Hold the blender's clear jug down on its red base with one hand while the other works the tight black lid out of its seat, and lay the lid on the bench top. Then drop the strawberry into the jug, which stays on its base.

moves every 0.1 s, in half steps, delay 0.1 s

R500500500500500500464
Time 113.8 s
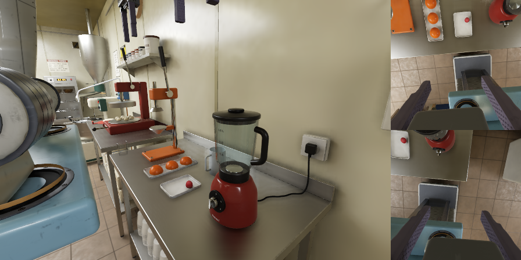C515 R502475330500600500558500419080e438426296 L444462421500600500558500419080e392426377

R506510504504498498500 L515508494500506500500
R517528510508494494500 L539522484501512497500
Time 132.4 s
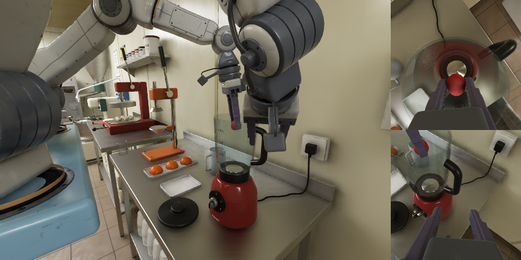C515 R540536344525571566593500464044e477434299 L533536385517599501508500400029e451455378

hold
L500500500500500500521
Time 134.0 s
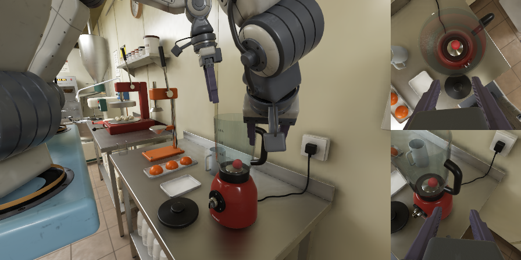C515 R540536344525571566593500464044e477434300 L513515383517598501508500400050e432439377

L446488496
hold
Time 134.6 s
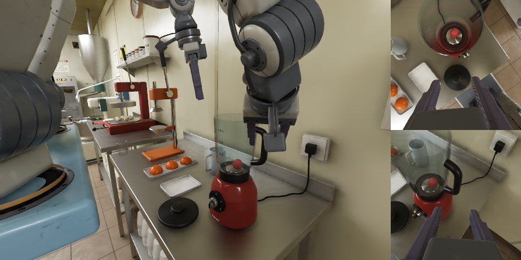C515 R540536344525571566593500464044e477434300 L504513383517599501508500400050e422434376

hold
hold
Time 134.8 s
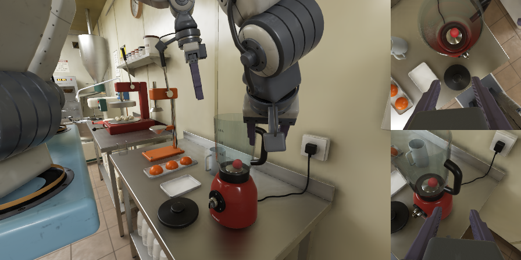C515 R540536344525571566593500464044e477434300 L504513383517599501508500400050e422434376

hold
hold
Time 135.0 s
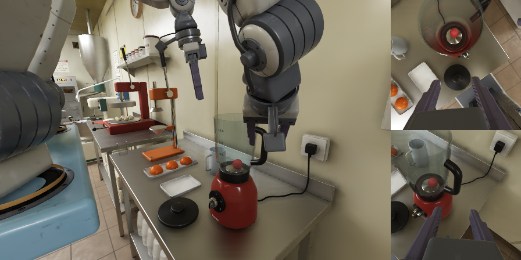C515 R540536344525571566593500464044e477434300 L504513383517599501508500400050e422434376

hold
hold
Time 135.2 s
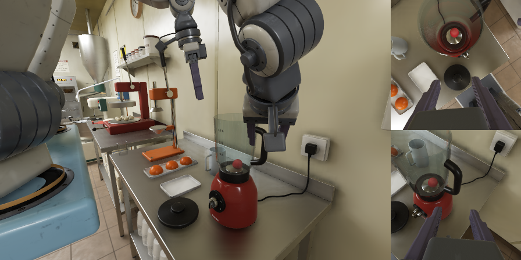C515 R540536344525571566593500464044e477434300 L504513383517599501508500400050e422434376

done
